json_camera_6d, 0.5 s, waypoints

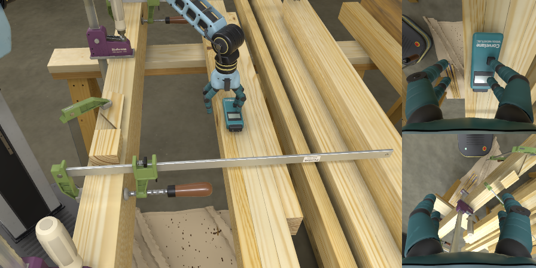R -381 -68 450, -1 71 71, 65 -54 54, 112, tips 19 -66 131, 19 66 131, -19 66 131, -19 -66 131. L 68 -89 1015, -1 70 71, 100 -5 6, 71, tips 19 44 131, 19 -44 131, -19 -44 131, -19 44 131. Camera 1515, 1 -71 -71
{"right": {"position": [-0.381, -0.068, 0.450], "rotation": [-0.762, -0.463, 0.453, 0.647, -0.537, 0.541], "gripper": 0.112, "thumb": [0.019, -0.066, 0.131], "index": [0.019, 0.066, 0.131], "middle": [-0.019, 0.066, 0.131], "ring": [-0.019, -0.066, 0.131]}, "left": {"position": [0.068, -0.089, 1.015], "rotation": [-0.077, -0.709, 0.701, 0.997, -0.051, 0.058], "gripper": 0.071, "thumb": [0.019, 0.044, 0.131], "index": [0.019, -0.044, 0.131], "middle": [-0.019, -0.044, 0.131], "ring": [-0.019, 0.044, 0.131]}}

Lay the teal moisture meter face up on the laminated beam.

{"right": {"position": [-0.381, -0.069, 0.450], "rotation": [-0.762, -0.462, 0.453, 0.647, -0.537, 0.541], "gripper": 0.112, "thumb": [0.019, -0.066, 0.131], "index": [0.019, 0.066, 0.131], "middle": [-0.019, 0.066, 0.131], "ring": [-0.019, -0.066, 0.131]}, "left": {"position": [0.098, -0.100, 1.001], "rotation": [-0.076, -0.707, 0.703, 0.997, -0.046, 0.061], "gripper": 0.072, "thumb": [0.019, 0.044, 0.131], "index": [0.019, -0.044, 0.131], "middle": [-0.019, -0.044, 0.131], "ring": [-0.019, 0.044, 0.131]}}
